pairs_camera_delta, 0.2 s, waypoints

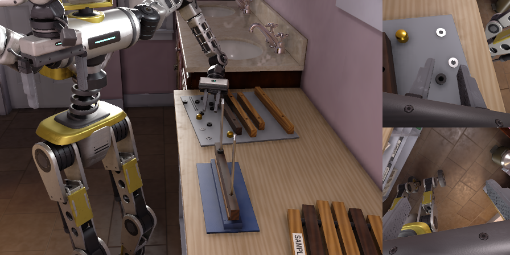R -270 -72 884, -1 89 46, -62 35 -70, 110. L 73 -73 1675, -17 94 -29, -97 -11 20, 34. Base. Camera 778, 1 -89 -46

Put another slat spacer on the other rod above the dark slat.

L: position x=+0 y=+0 z=+0 rotation rx=+0.0 ry=-0.4 rz=-0.2 | base forward=+0 left=+0 turn_left=+0.0
